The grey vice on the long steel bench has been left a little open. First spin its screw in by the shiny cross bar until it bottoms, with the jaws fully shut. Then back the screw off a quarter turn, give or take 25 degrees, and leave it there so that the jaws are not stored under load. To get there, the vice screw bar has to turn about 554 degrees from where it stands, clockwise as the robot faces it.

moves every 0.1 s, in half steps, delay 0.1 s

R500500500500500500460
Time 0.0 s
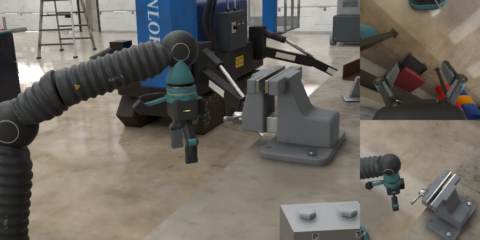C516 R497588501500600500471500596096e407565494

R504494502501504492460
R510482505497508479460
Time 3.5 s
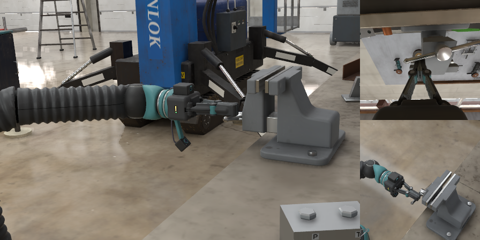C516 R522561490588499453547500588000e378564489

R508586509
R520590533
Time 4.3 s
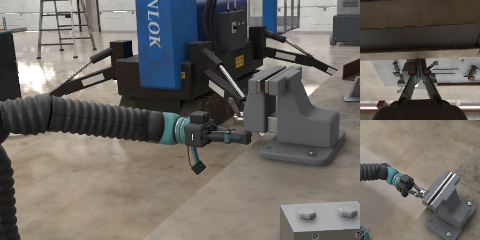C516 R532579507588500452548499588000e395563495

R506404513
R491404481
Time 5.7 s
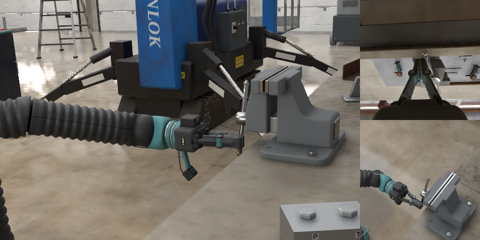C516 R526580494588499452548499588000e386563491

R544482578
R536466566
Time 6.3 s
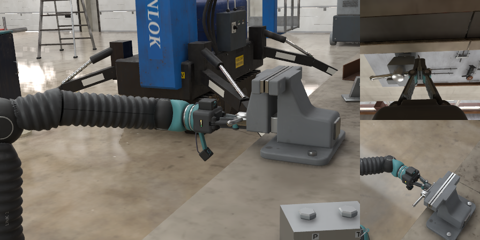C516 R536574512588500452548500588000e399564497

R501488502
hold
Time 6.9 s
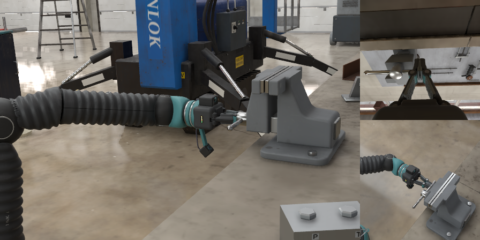C516 R536573512588500452548500588000e399564497

R471556448
R463538429
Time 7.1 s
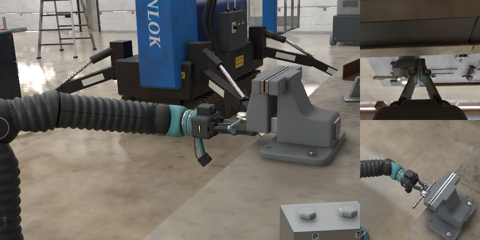C516 R534578508588500452548500588000e397563496

R456512419
R459480425
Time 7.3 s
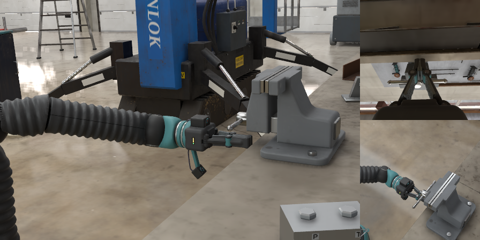C516 R530582499588499453547500588000e392563494

R466456437
R476442457
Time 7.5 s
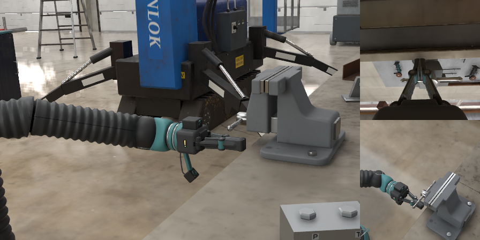C516 R525579492588500453547500588000e385563491

R486438475
R495436494
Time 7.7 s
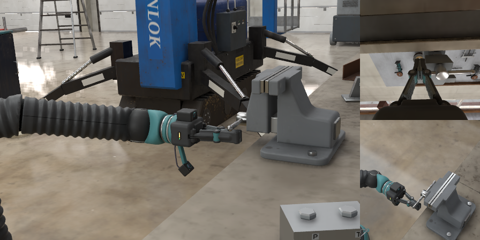C516 R523572488588500453547500588000e380564490

R502428506
R510430521
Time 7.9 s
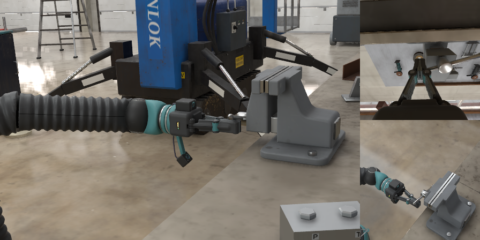C516 R523567488588501453547500588000e379564490

R516440534
R520460538
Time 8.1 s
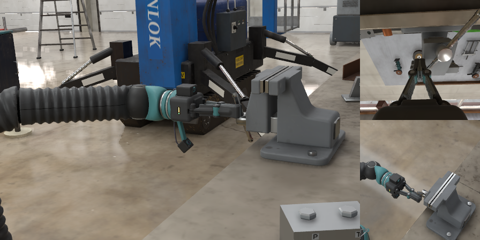C516 R524559490588501452548500588000e380564490

R517472535
R511488522
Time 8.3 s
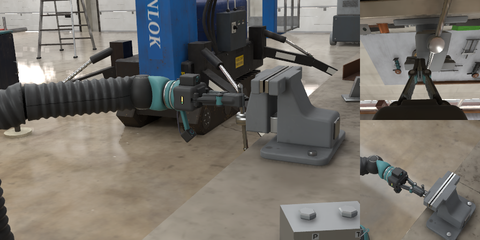C516 R526555494588501452548500588000e383563491

hold
hold
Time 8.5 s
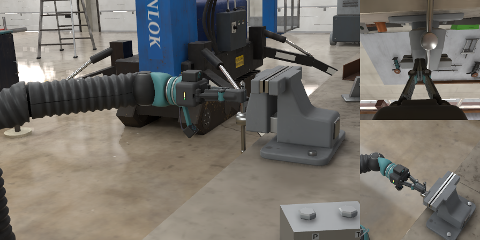C516 R527554496588500452548500588000e386563491

hold
R483504504
R462504511500500500540
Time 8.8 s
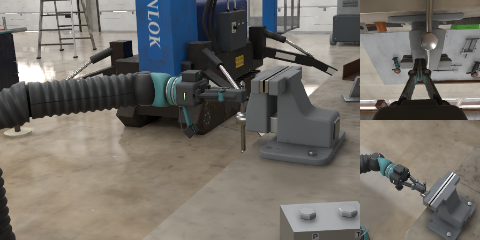C516 R527554496588500452548500588000e386563491

R436502521500500500540
R420502530500500500540
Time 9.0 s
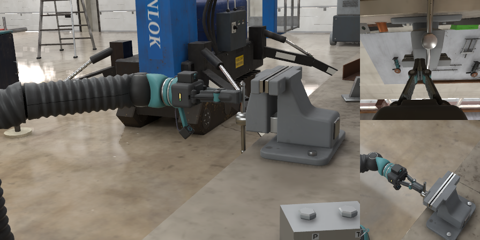C516 R523555497588500452548500588000e383563490

R411502535500500500540
R415504536500500500540
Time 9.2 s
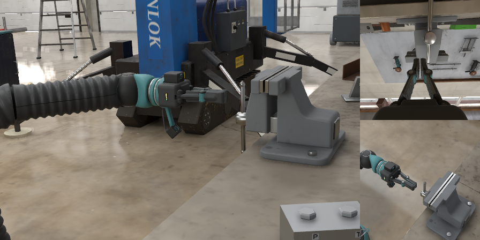C516 R515555500588500453547500588009e377564487

R431502530501500502540
R453500519501500502540
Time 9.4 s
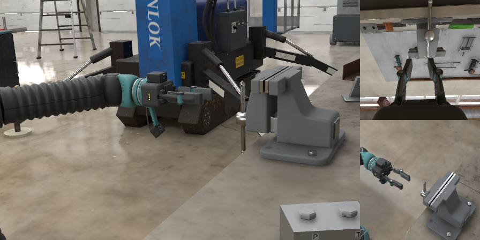C516 R505556504588499453547500588047e372565482

R477500510498500501534
hold
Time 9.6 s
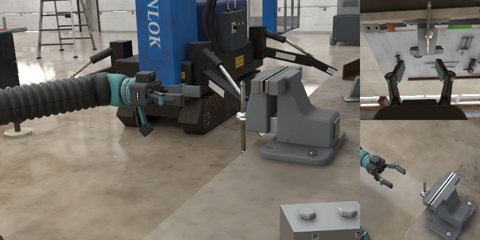C516 R500555506588500453547499588081e370566479

hold
hold
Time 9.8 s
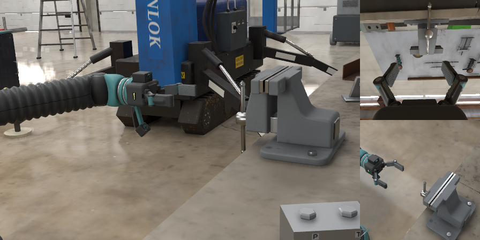C516 R499556507588500453547500588096e370566478

hold
hold
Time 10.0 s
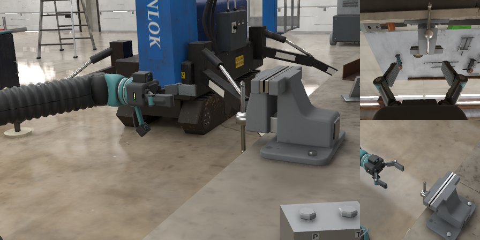C516 R499556507588500453547500588096e370566478

hold
hold
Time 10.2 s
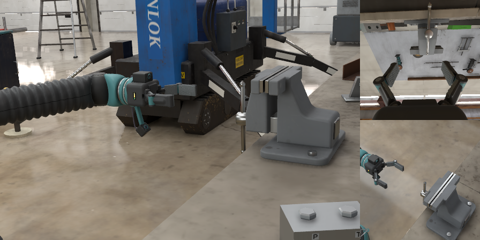C516 R499556507588500453547500588096e370566478

hold
hold
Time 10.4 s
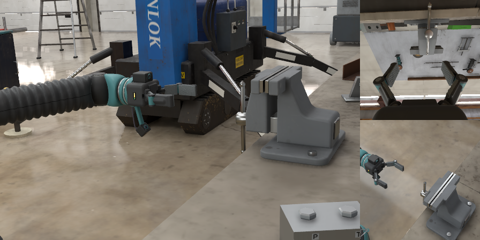C516 R499556507588500453547500588096e370566478

hold
hold
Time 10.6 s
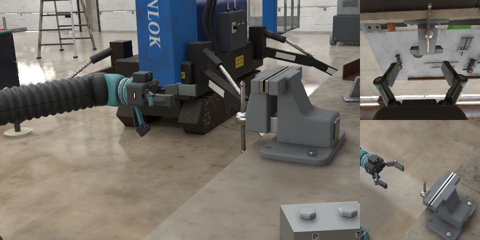C516 R499556507588500453547500588096e370566478

done
